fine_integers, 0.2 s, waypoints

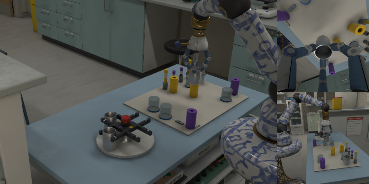R 487 -91 191, 0 0 -100, 49 -87 0, 40, tips 0 -26 145, 25 15 145, -25 14 145. Base. Camera -310 1124 764, 61 -66 -44, -72 -69 3
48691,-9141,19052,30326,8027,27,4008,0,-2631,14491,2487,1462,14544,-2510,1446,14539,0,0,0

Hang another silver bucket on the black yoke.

47719,-3756,19431,30827,6048,-86,2533,0,480,12735,-1580,-769,11545,1432,-869,11563,3,-9,-3
